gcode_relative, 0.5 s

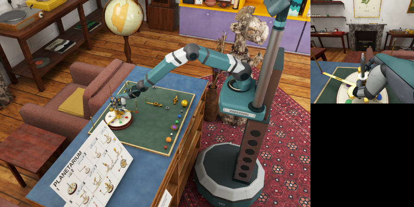R 749 353 111, 18 62 -76, 96 -28 0, 17, tips 17 25 107, 17 68 108, 7 44 63. Base. Camera 32 1404 1241, 29 -69 -66, -93 -36 -4

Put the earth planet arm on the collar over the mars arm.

G91 G1 X-0.9 Y-3.0 Z15.8 A-0.8 B0.2 C-0.1 S20.0
M100 (thumb) 0.1 0.9 -0.9
M100 (index) 0.0 1.0 -0.1
M100 (middle) 0.0 -0.4 9.1
